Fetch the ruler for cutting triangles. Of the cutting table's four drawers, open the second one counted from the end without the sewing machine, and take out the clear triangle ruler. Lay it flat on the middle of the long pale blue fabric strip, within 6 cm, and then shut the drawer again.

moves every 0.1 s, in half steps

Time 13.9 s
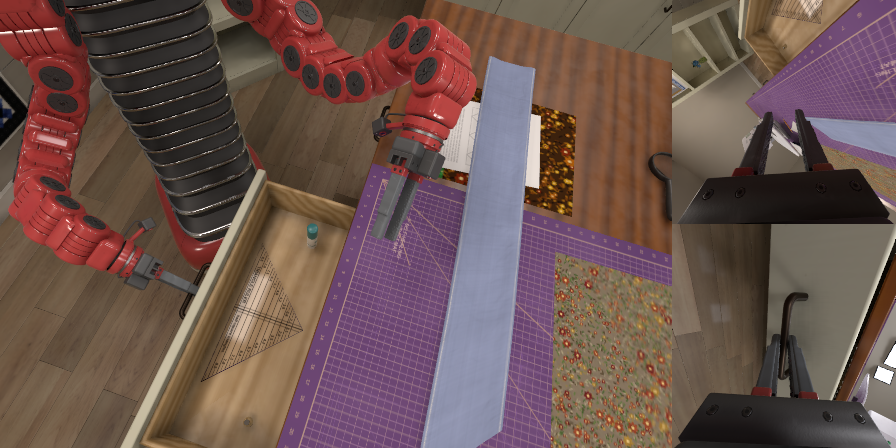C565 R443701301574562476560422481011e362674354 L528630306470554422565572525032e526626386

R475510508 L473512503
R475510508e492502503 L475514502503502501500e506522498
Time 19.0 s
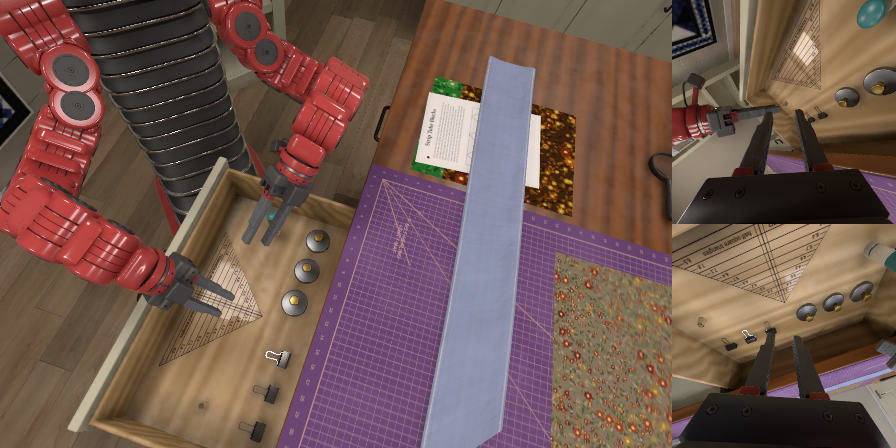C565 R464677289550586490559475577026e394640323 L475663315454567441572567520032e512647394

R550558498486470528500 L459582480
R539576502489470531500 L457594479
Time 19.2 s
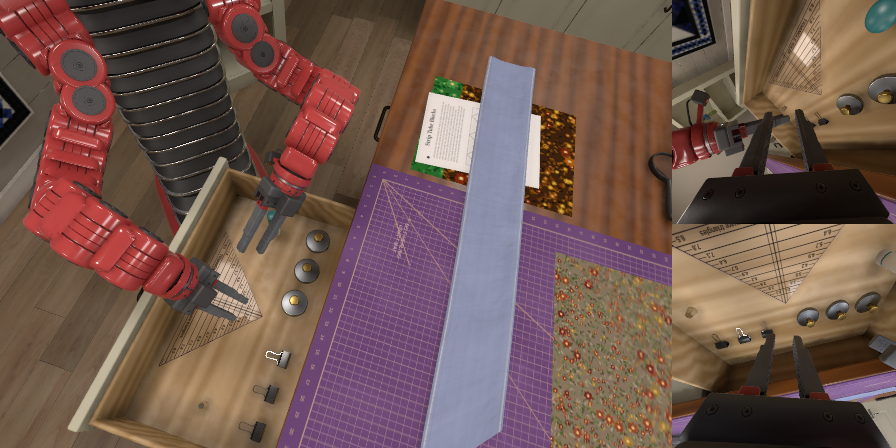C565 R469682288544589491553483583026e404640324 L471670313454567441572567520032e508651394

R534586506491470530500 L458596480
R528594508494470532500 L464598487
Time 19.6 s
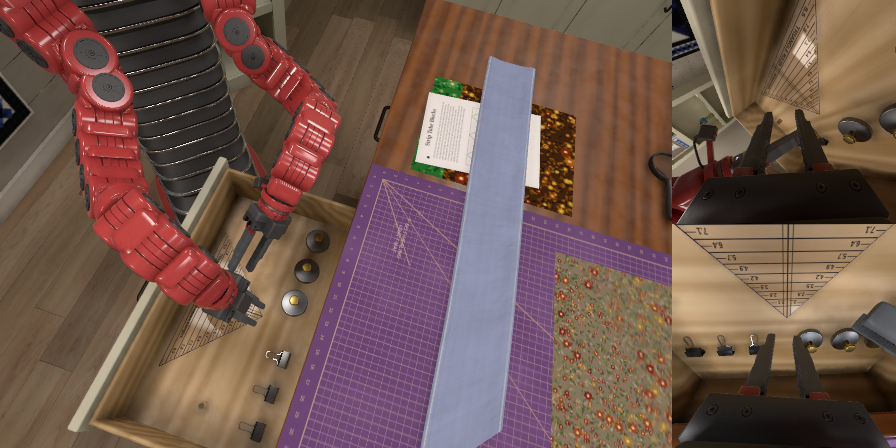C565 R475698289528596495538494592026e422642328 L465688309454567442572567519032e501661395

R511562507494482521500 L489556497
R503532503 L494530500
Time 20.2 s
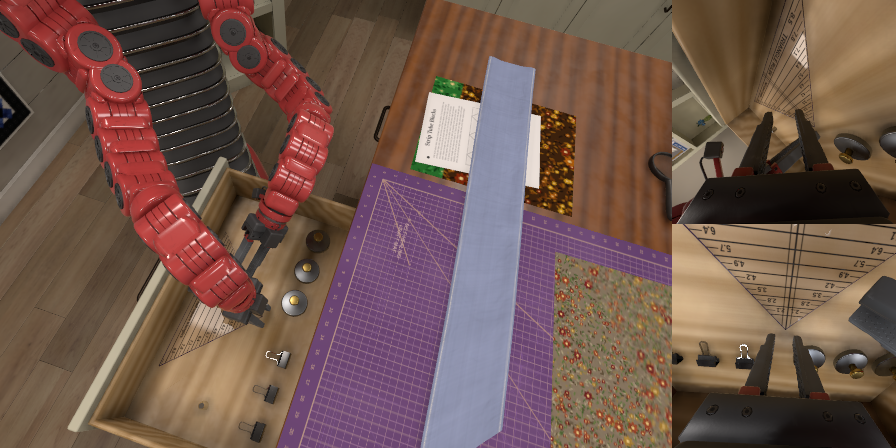C565 R477707290520598494531499595026e430644331 L463696309454567441572566519032e498665397

hold
hold
R497510503
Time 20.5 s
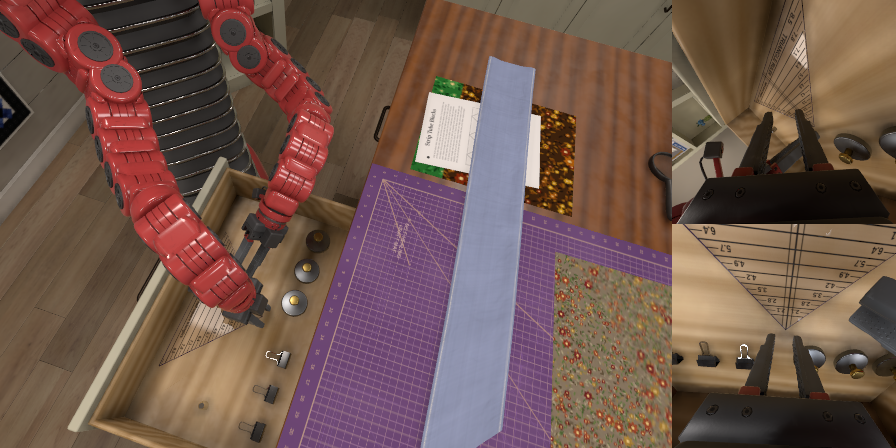C565 R477707290520598494531499595026e430644331 L463696309454567441572566519032e498665397

R497524505498500501500
R496532506
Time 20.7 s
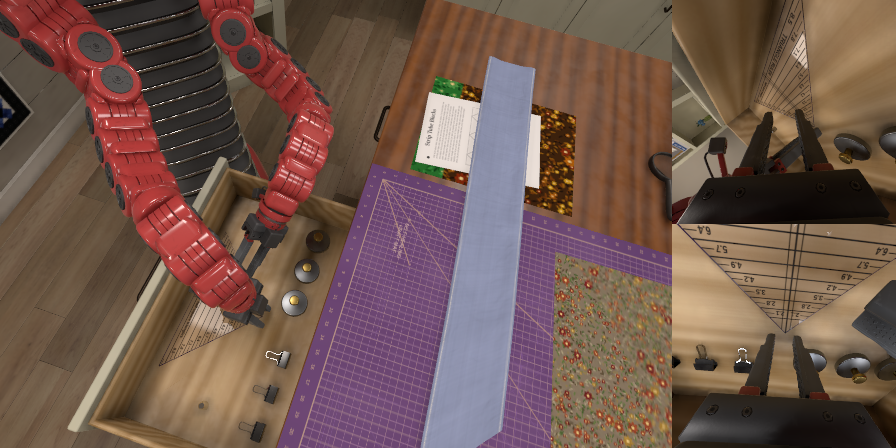C565 R477710290520598494531500595026e430645331 L463696309454567441572566519032e498665397

R497528505
R497516503
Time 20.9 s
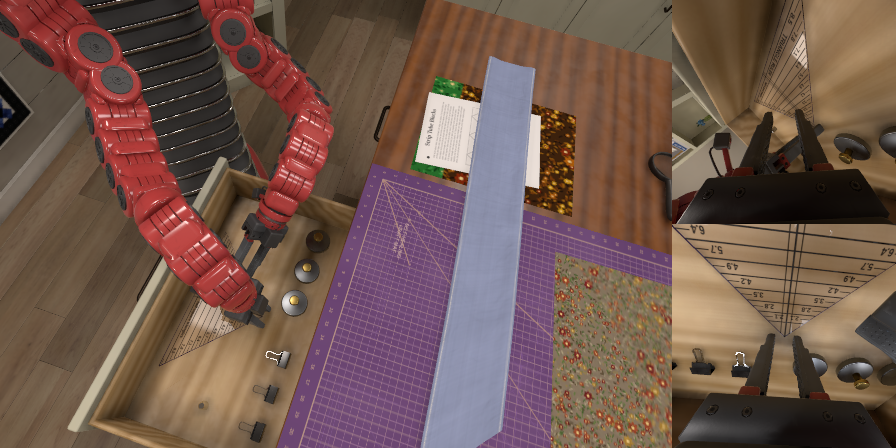C565 R477711290520598493531500595026e430647332 L463696309454567441572566519032e498665397

hold
hold
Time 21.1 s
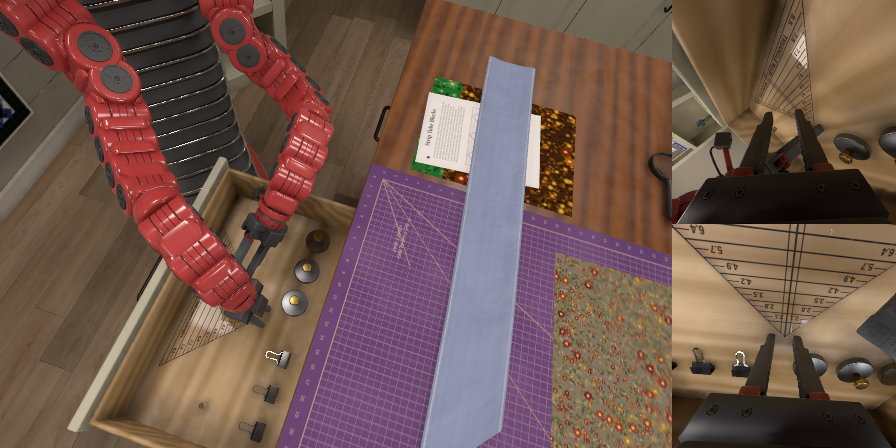C565 R477711290520598493531500595026e430647332 L463695309454567441572566519032e498665397

R487506506
R476502510
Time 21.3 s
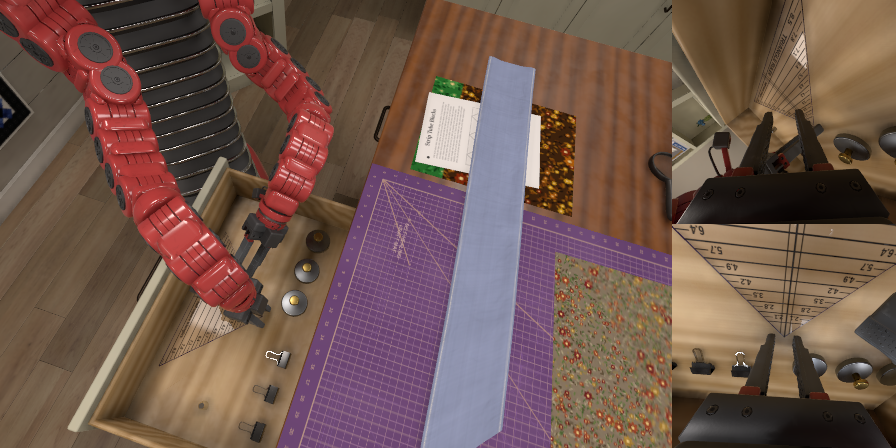C565 R476711291520598493531500595026e429647332 L463696309454567441572567519032e498665397

R466500511
R460500513
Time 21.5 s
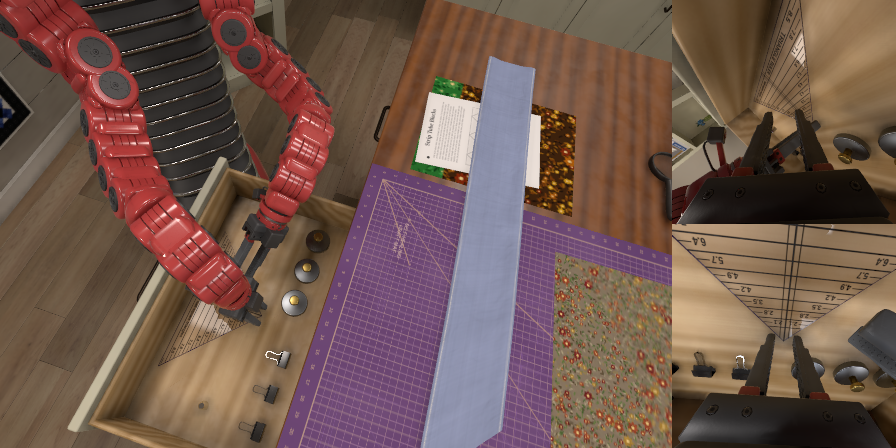C565 R473711292521598493531500595026e425649331 L463696309454567441572567519032e498665397

R465500510
R473502509
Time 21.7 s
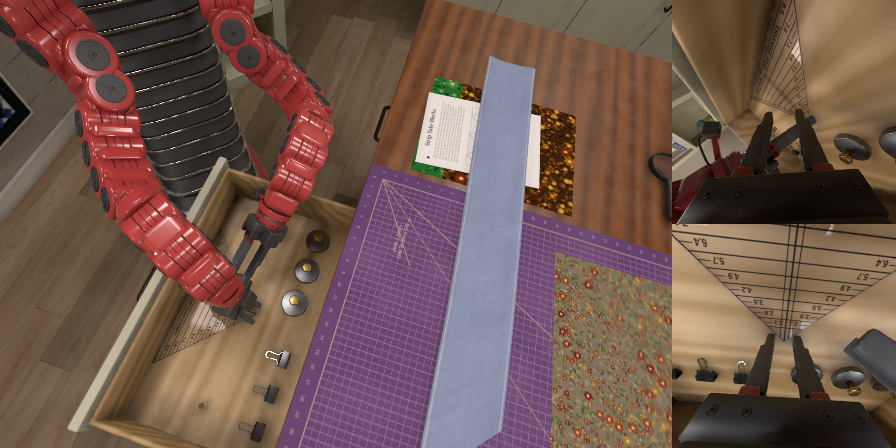C565 R471711292520598493531500595026e422650331 L463696309454567441572566519032e498665397

R483502506
hold
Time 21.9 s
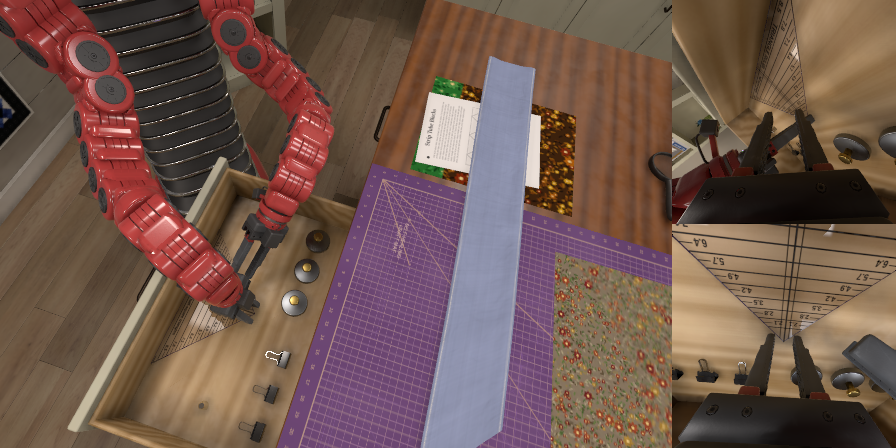C565 R470711293521598493531500595027e420651331 L464696309454567441572567519032e498665397

hold
hold
R491498503
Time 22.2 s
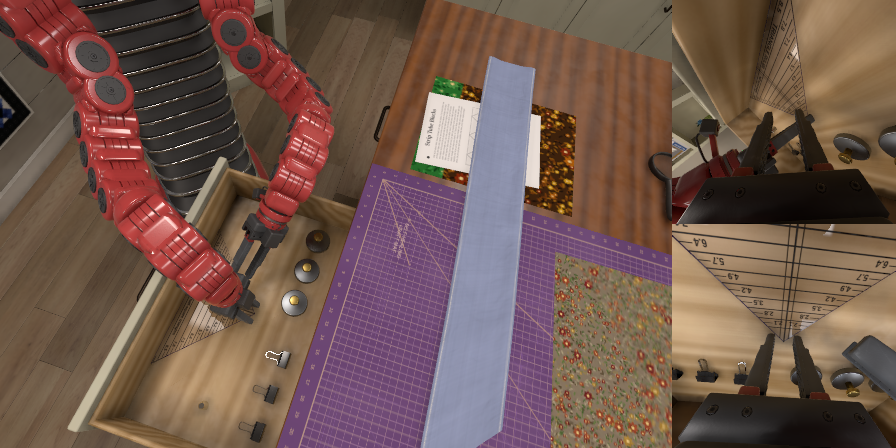C565 R470711293521598493530500595027e420651331 L463696309454567441572567519032e498665397

R491494503
R491490503
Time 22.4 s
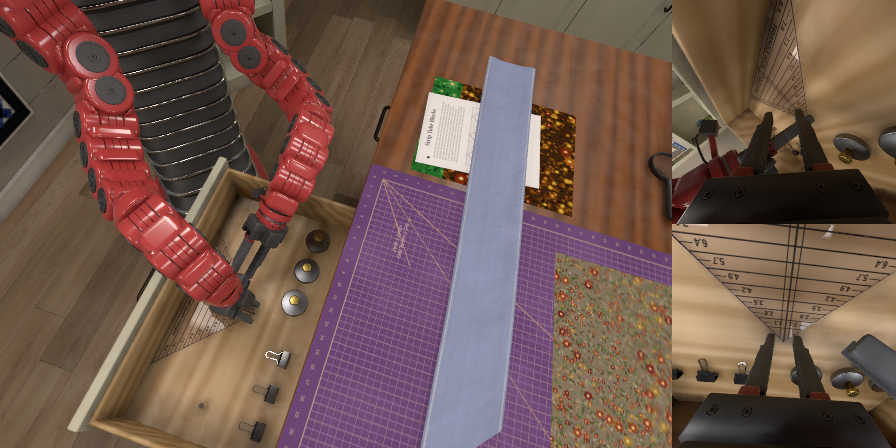C565 R470710293521598493530500595027e420650331 L463696309454567441572567519032e498665397

R491488503
R489486504
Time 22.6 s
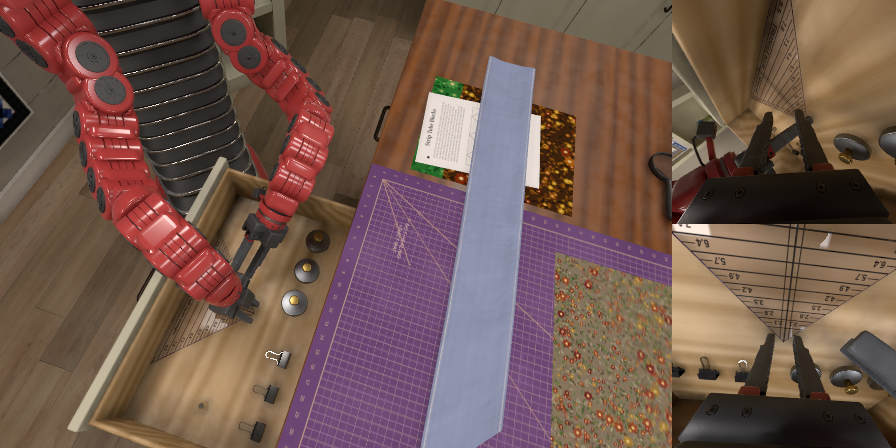C565 R470710293521598493530500595027e420650331 L463696309454567441572567519032e498665397

R489484504
R489482504500502500500
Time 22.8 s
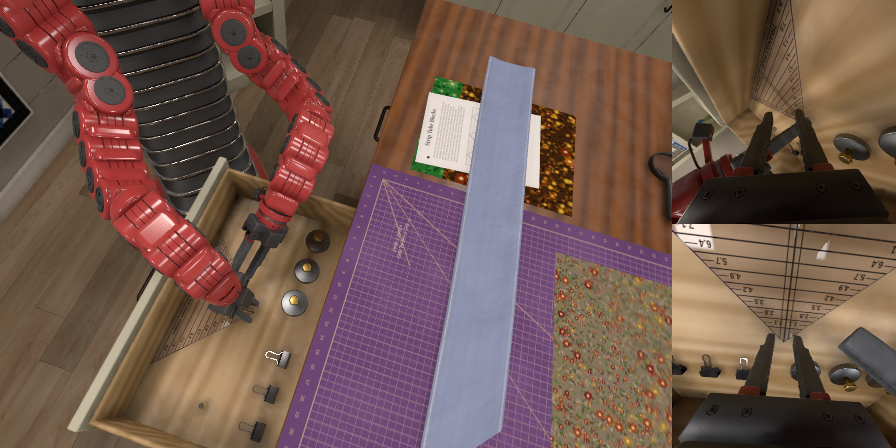C565 R470708293521598493530500595027e420649331 L463696309454567441572567519032e498665397

R489480504499502498500
R487478504501502496500
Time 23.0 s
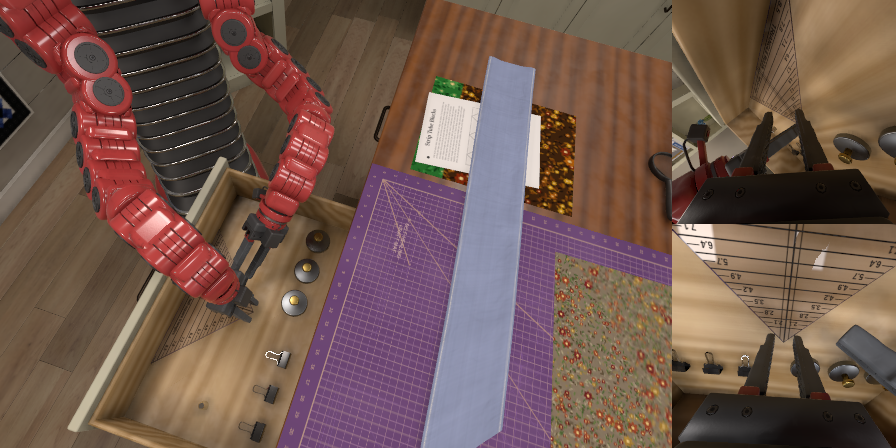C565 R470706293522597492531501595027e418649330 L463696309454567441572567519032e498665397

R487478504500500494500
R487478504499500492500
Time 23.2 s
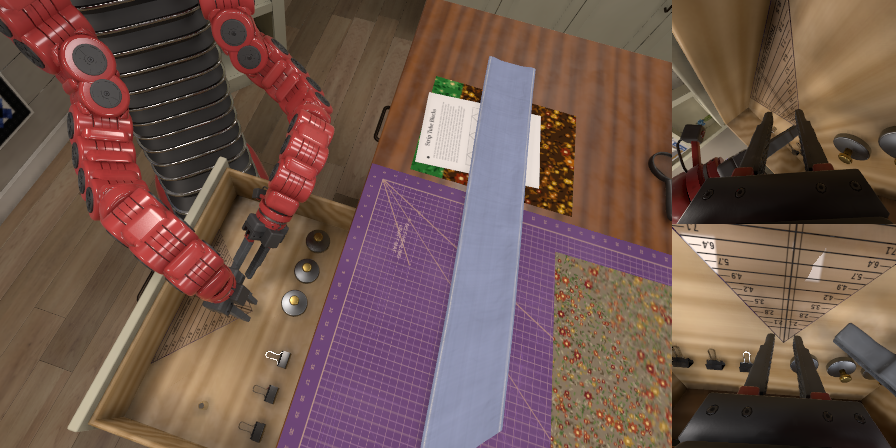C565 R470704293525596492530500595027e416649330 L463696309454567441572567519032e498665397

R487478504497500492500
R485478505497502491500
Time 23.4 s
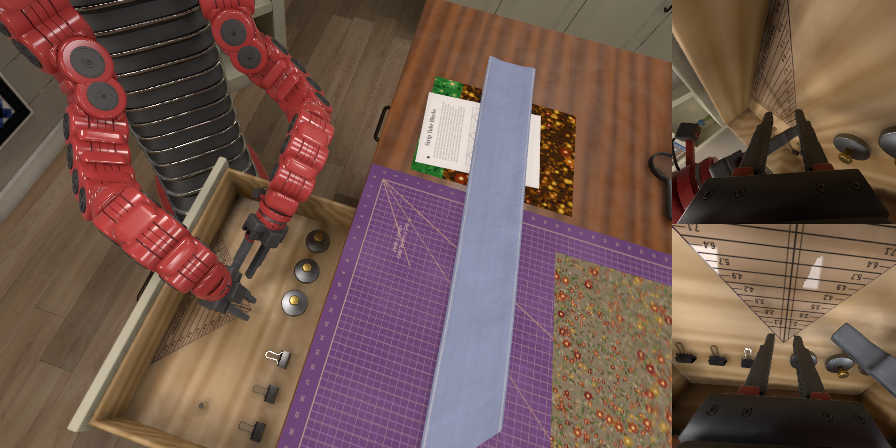C565 R469703293528596491530500595027e413649329 L463696309454567441572567519032e498665397

R485478505496502489500e459498497
R485480505498502488500e455500498 Le501500496
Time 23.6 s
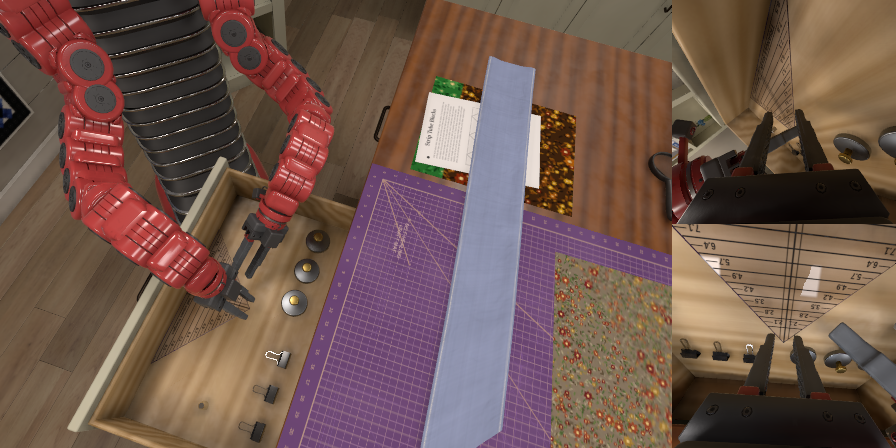C565 R469700293533594489531501595027e409650329 L463696309454567441572566520032e498665397

R485480505498500488500
R485476505498500488500 L498494501500500500500
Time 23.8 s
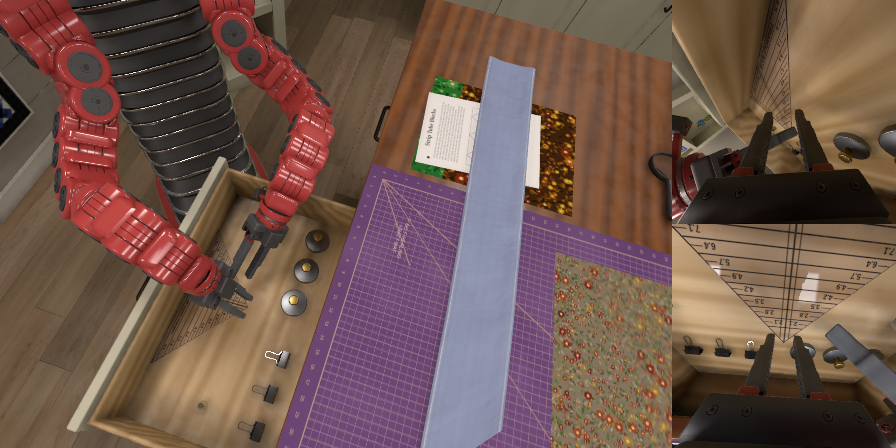C565 R468698293537592488531500595027e405650329 L463695309454567441572567519032e499665397

R485482505496500489500
R487486504497500491500
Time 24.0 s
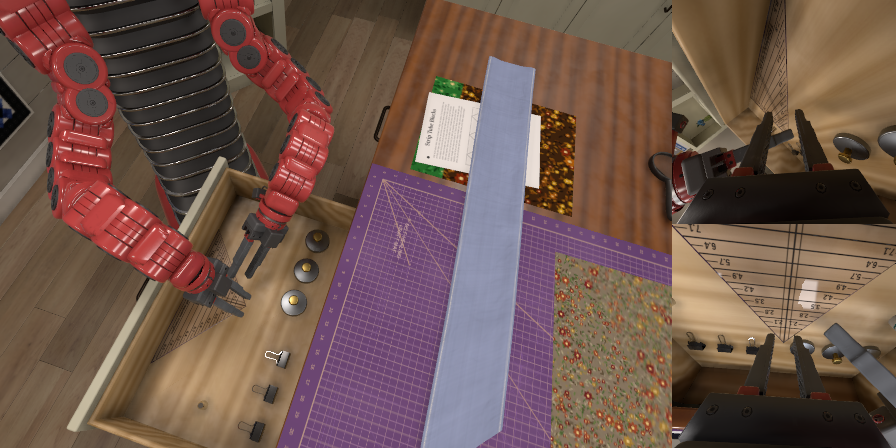C565 R467697294541590486531501595027e402651329 L463696309454567441572567520032e498665397

R487490504500500494500
R489494504501500497500 L498498501
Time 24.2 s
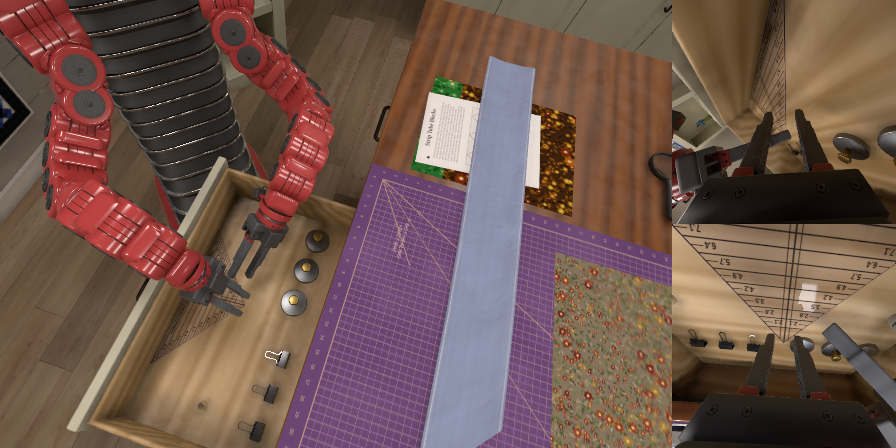C565 R467696294543589486530500595027e399651329 L463696309454567442572567520032e499665397

R491498503
hold
R492502503501502502500
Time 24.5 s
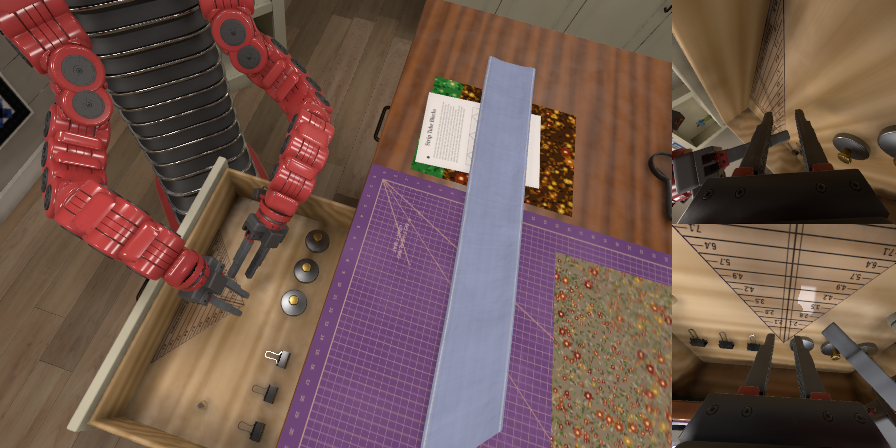C565 R467695294543589486530500595027e398651329 L463696309454567442572567520032e498665397

hold
hold
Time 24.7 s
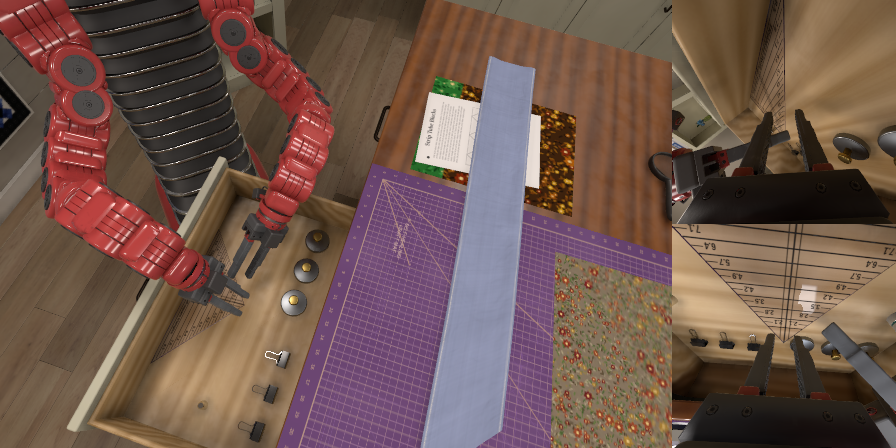C565 R467695294544589485531500595027e398651330 L463696309454567442572567520032e498665397

L489508493
L482518485
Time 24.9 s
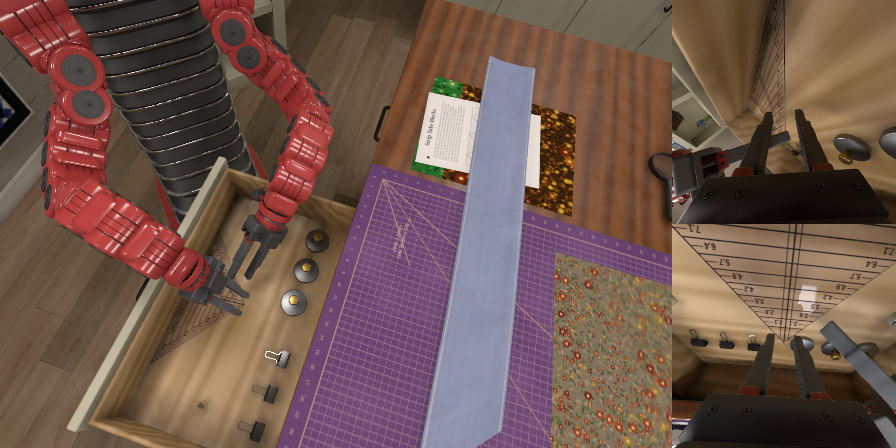C565 R467695294543589485531500595027e398651330 L463697308454567442572567519032e498665396

L473526477
L473528477
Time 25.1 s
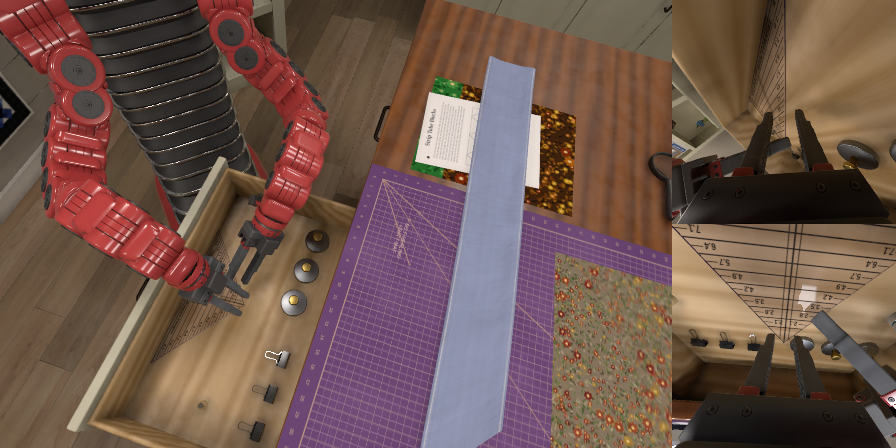C565 R467695294543589485531500595027e398651330 L460699306454567442572567520032e496666395

L474524479
L478518484500498500500
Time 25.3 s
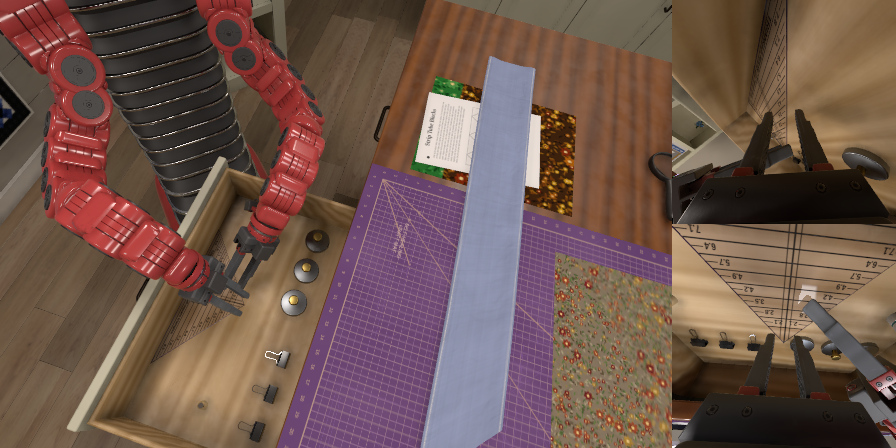C565 R467695294543589485531500595027e398651330 L458702304454567442572567520032e494667393

L486510490
L492504496
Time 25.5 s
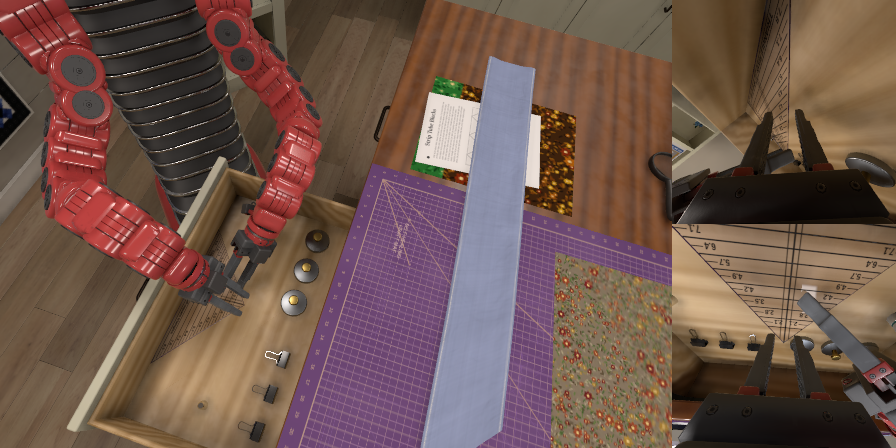C565 R467695294543589485531500595027e398651330 L457703303454567442572567520032e493668392

L497500499500500500500
L498498501500500500468
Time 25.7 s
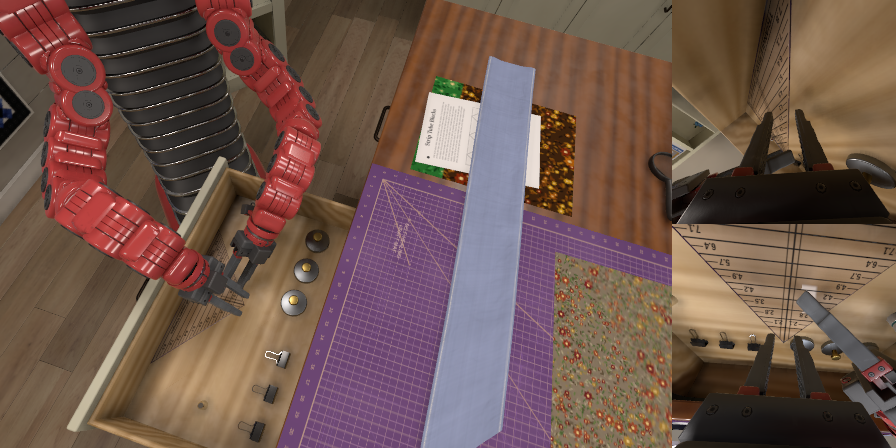C565 R467695294543589485531500595027e398651330 L457703303454567442572567520032e492668392

hold
hold
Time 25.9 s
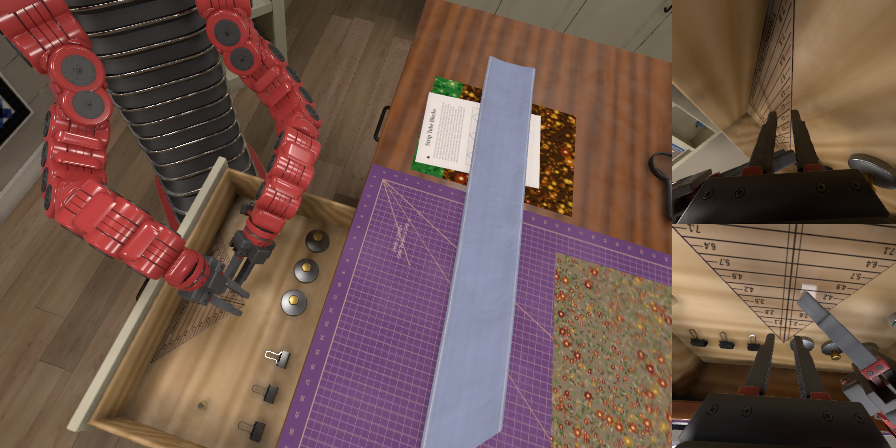C565 R467695294544589485531500595027e398651330 L456702303453566441571567519020e492668391

hold
R491496503501500502512 L503502503
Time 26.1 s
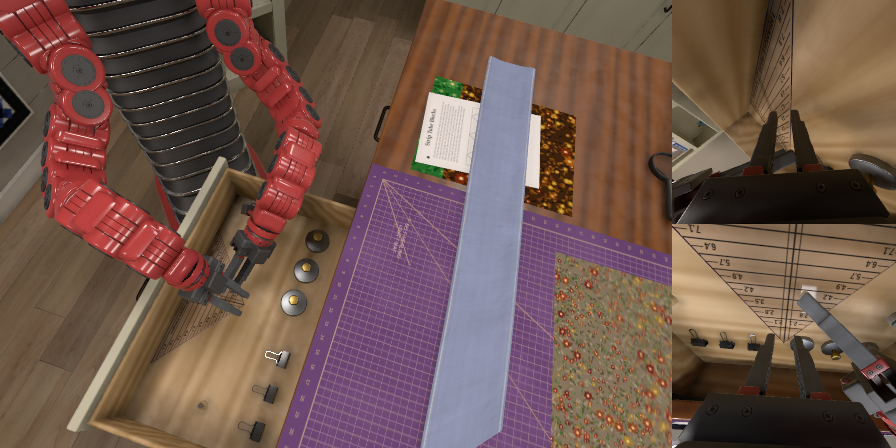C565 R467695294544589485531500595027e398651330 L456702303453565441571568518019e492669392

R487472500503502501500
R480444498504506499500e484464484
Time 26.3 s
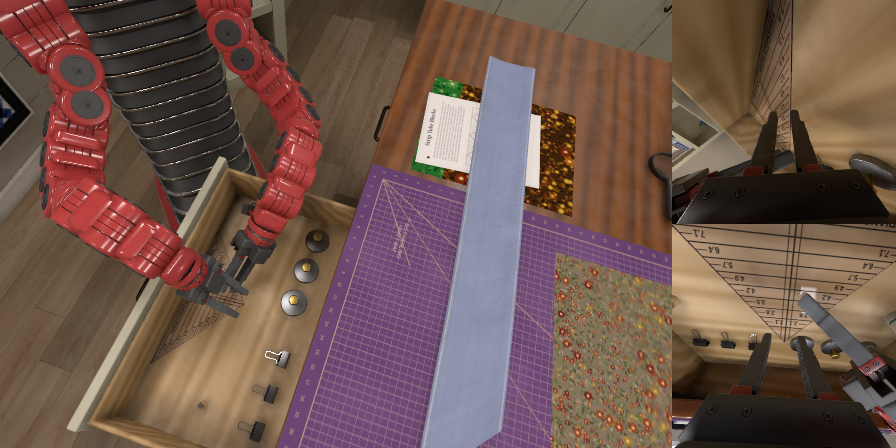C565 R466694294543589486531500595037e398651329 L456702303452565441571569518018e493669392

R475426489509516489500e463454479
R470424480513524481500
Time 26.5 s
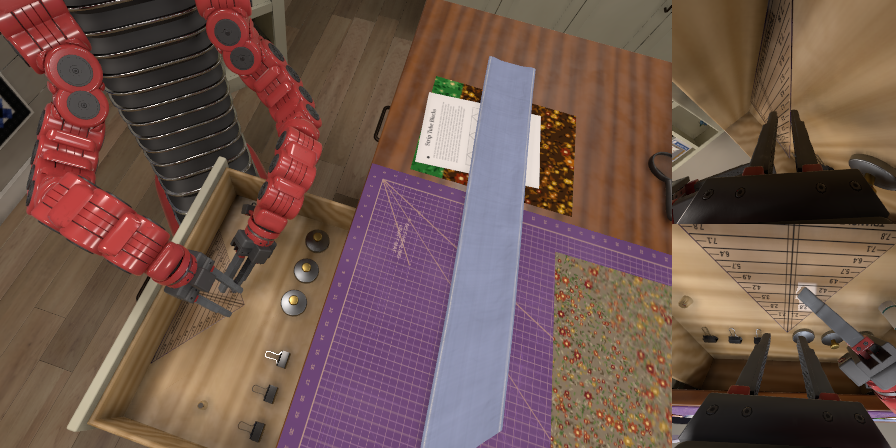C565 R463686293546588486537496593039e395647327 L457702303452565441571569518018e492669392

R462430475515530476500
R459436478517532475488 L505498503
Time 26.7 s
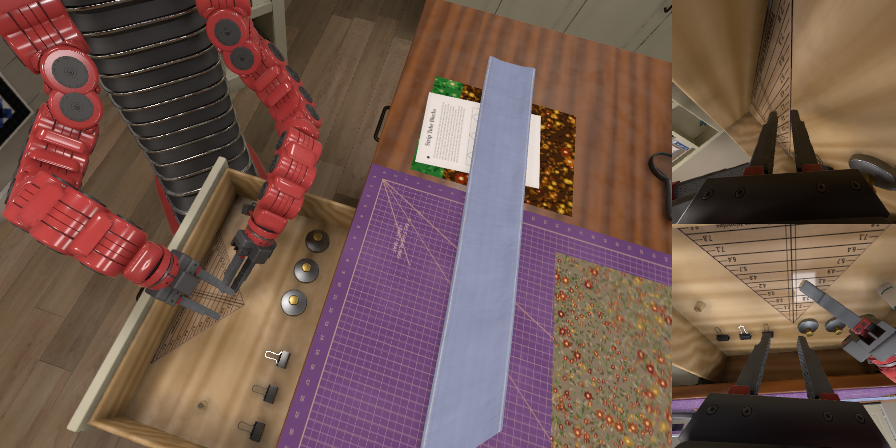C565 R460680290551585485545489589039e390644326 L457702303452565441571569518018e492669392

R453448486520532477500 L517476501
R446460495521532476500 L531450498
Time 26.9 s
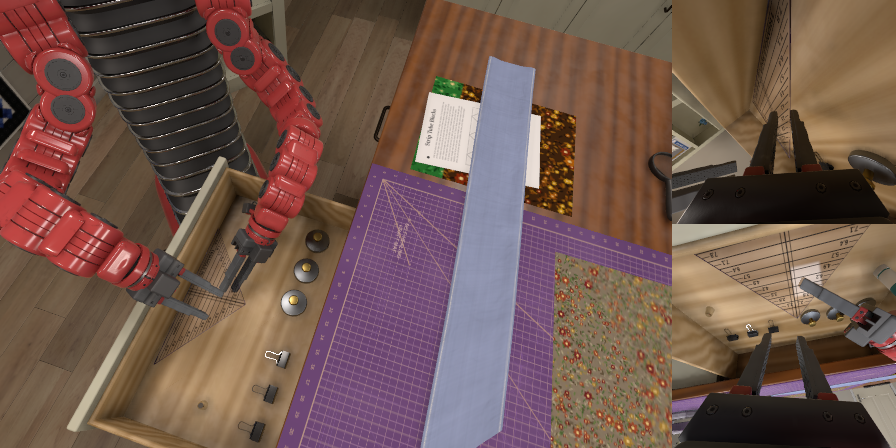C565 R456675289555582485553480583030e384643325 L458700303452565441571568519017e493668392

R438474504522532478500 L543424496
R432482512524532477500 L547406495503494497500
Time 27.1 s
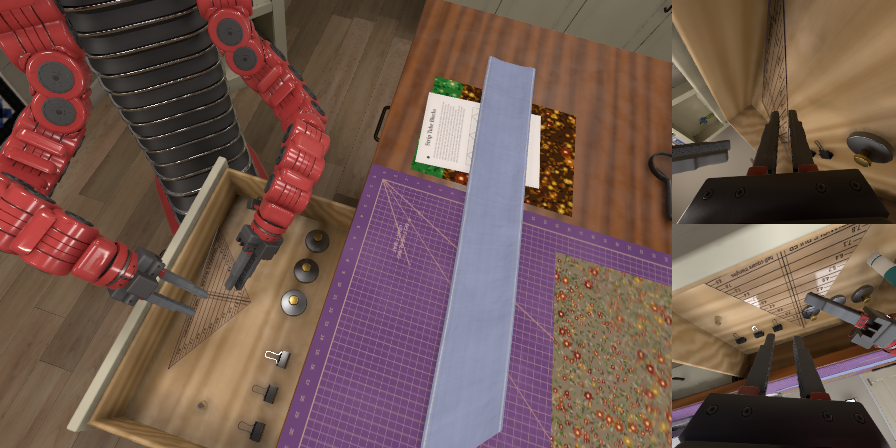C565 R450673289559579484559471575027e376643325 L462693302453565441571568519011e496665391

R430488517525530479500 L545392495503490497500
R429492520527528478500e415514529 L543380496502486499500e540426482
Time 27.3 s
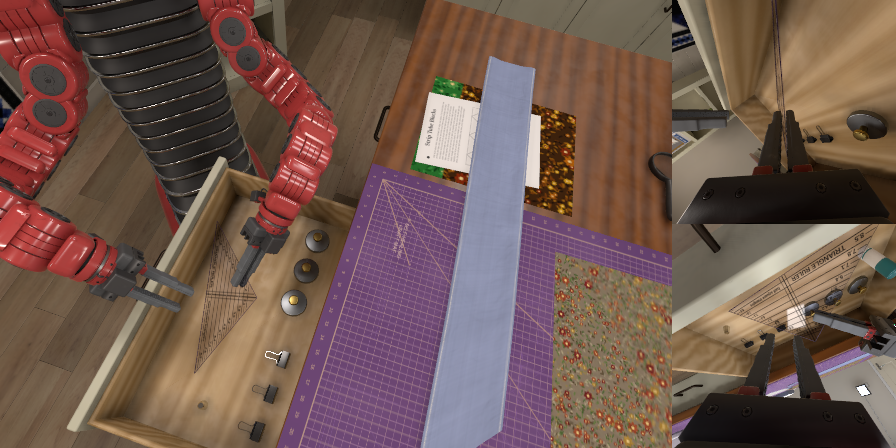C565 R443672291563576484564461566027e369645328 L466683302455565439570568521004e499660389

R429494520527528478500 L541372497500484500500e540420482
R427494520527530478500 L541368497499482503500e539418483
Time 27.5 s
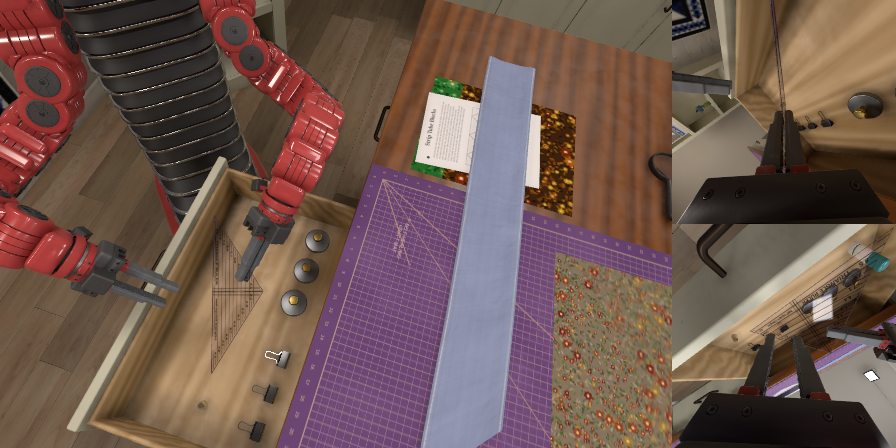C565 R437672292567573484567451557027e360646331 L470672301458565437568569525002e503653388

R425494521527530478500 L541366497499482503500
R425494523527528478500 L544368498497482503500
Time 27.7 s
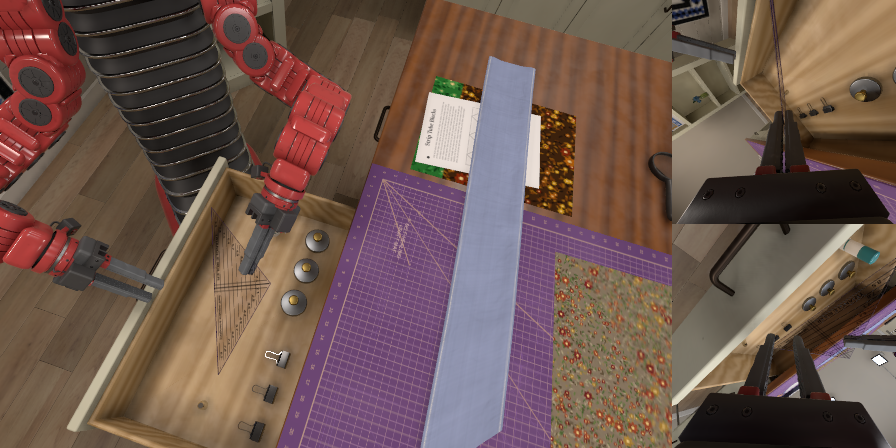C565 R430672294570570483568443546027e353647335 L473660301461565435566569529002e506646387

R429498522527528478500 L557376500495478504500
R432502523527530480500 L573386503494474506500
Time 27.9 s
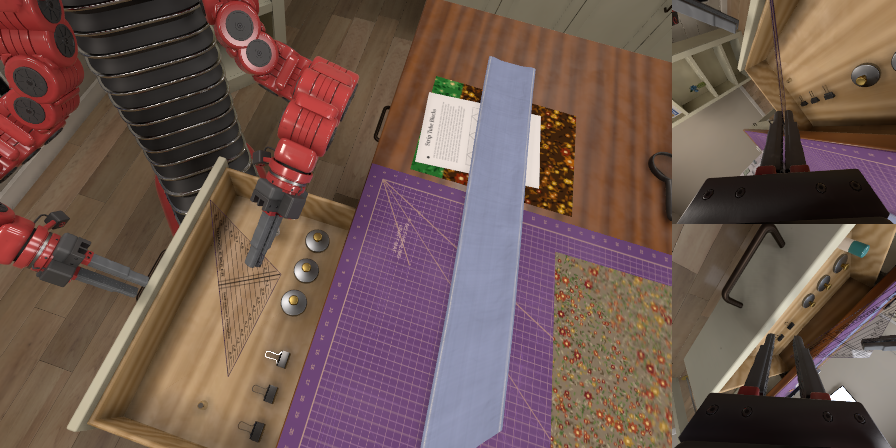C565 R425672296572567483568437537027e347650340 L477652301464564432564570531002e509639385

R439514527526530483500 L593402507494468506500
R447524530527530485500 L609422510492466507500
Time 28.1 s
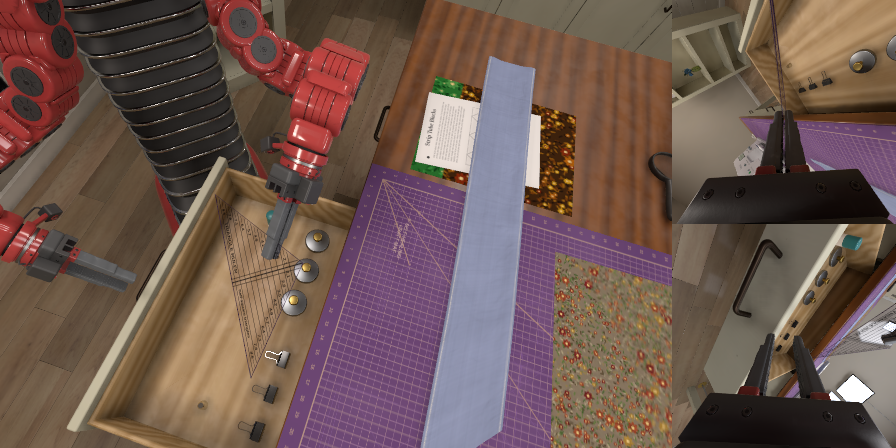C565 R419673298574564481567430525027e341652345 L485642301469562428560572536002e513633387

R460542537528530489500e477522539 L623444514492462507500e541466547
R470560542530530490500e479532570 L632462515492460507500e535478554
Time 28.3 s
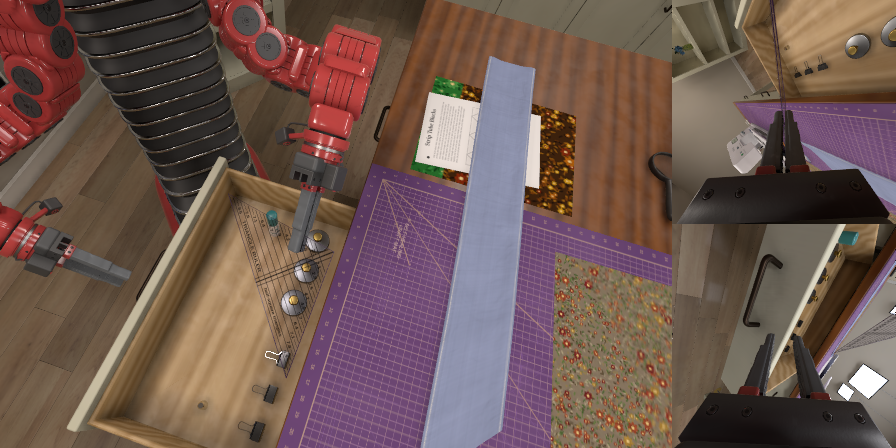C565 R414677302575563479566425509027e338654351 L499636302478559422552574542002e517629390

R480574547531532492500 L637476519492460509500e533486554
R484576547529532492500 L636484522492460507500
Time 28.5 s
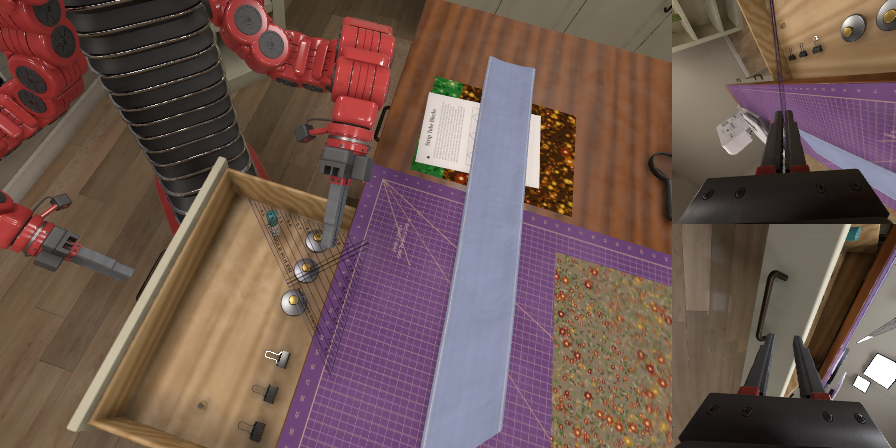C565 R413683304575563478564423499027e337658359 L508634303485558420546576546002e520628395

R489568544524524496500 L637488526492460507500
R494550532518516498500 L636490528492460507500
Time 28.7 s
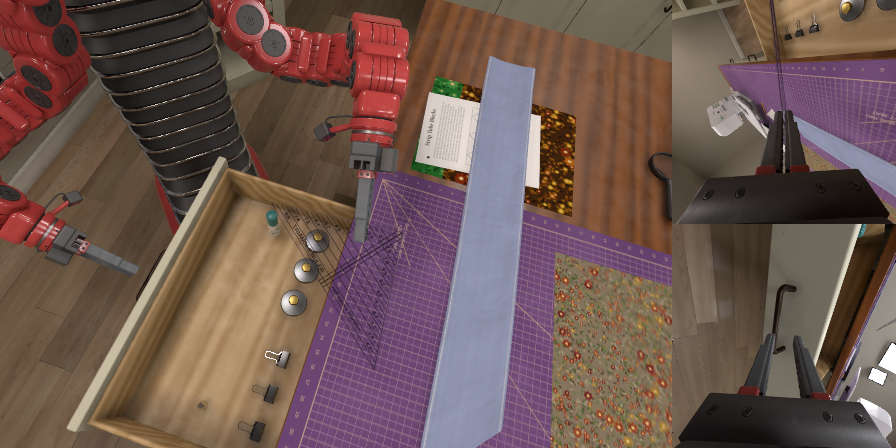C565 R412691309573564477562423484027e336660365 L524633306496555416537579550002e523627400

R496526518510510499500e503508516 L636496534492460507500e520512535
R498510507 L635498539492458507500e519514538
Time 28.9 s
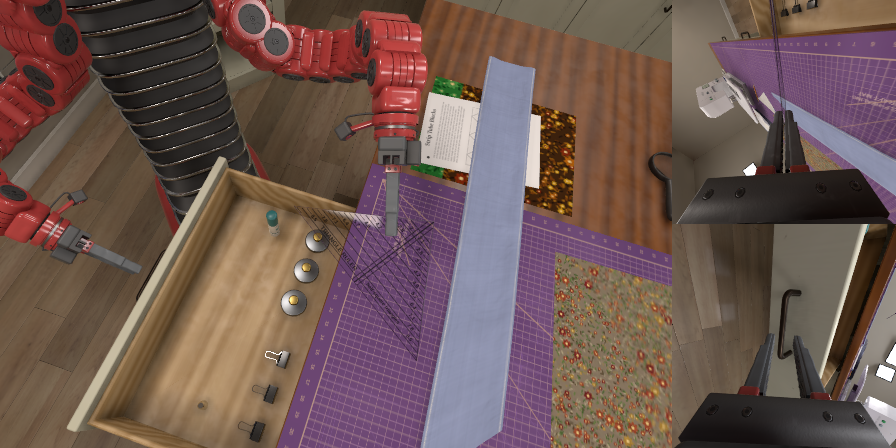C565 R412693311573564476561423480027e336662368 L536633309505553415528581552002e525628404

L631498545492458507500
L629500550492460507500
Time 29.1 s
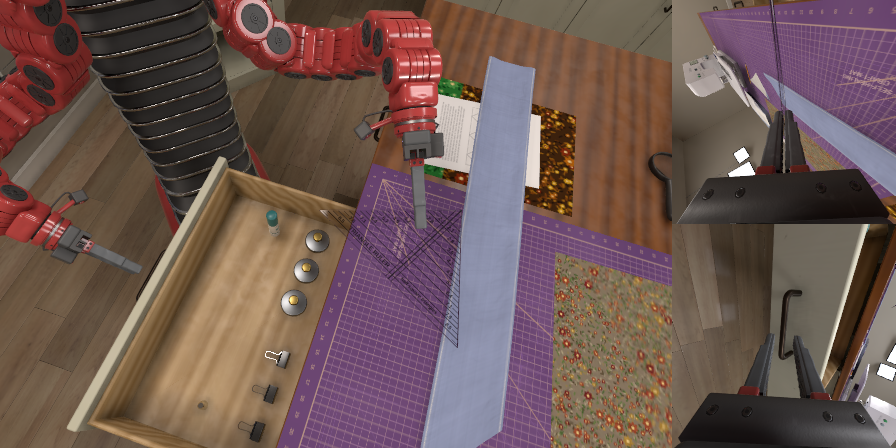C565 R412693311573564476561423480027e336661368 L548633313514551415519583553002e527629407

R499498503e501500497 L626504555494462506500e515514531
L626508561494462506500
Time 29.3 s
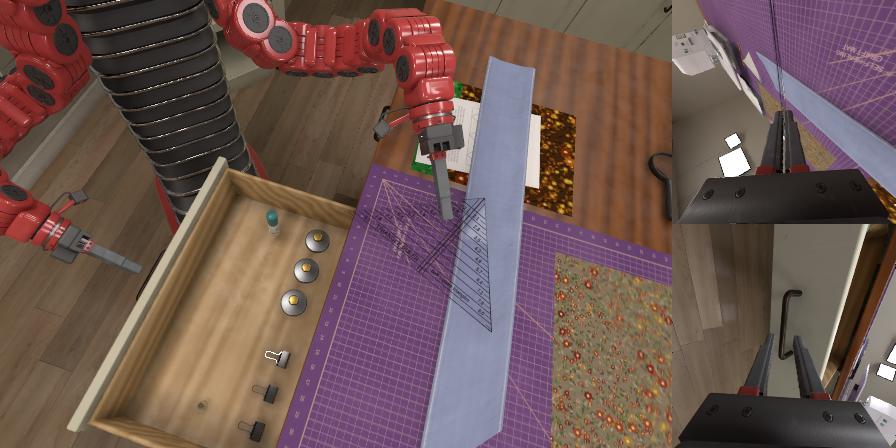C565 R412693311573564476561423480027e336661368 L560634318523550417511584553002e528630410

L623512566492460507500
L620514569492460507500
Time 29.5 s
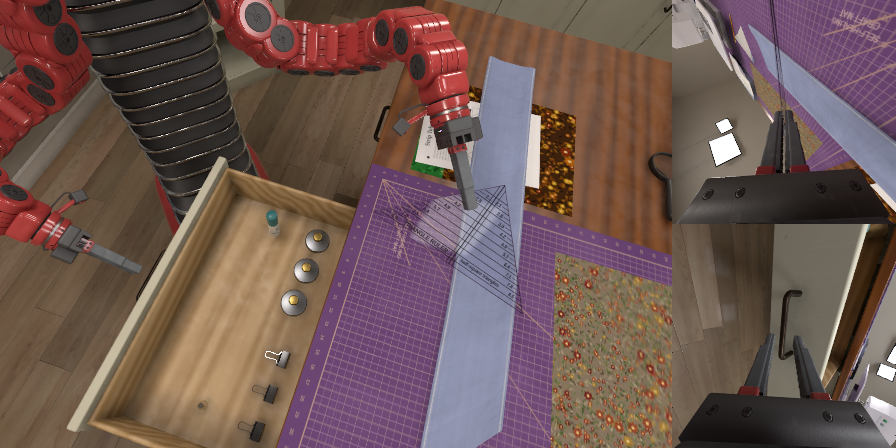C565 R412693311573564476561423480027e336661368 L571635324532549419502585552002e529631413

L616514569494462506500e511518521
L611512568494464506500
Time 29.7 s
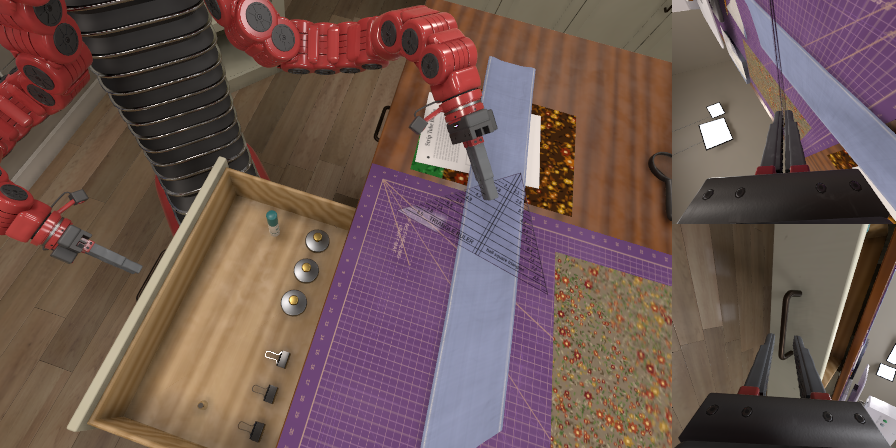C565 R412693311573564476561423480027e336661368 L582637330540548422495586550002e530632416

L592510555495470504500
L569508542495478504500
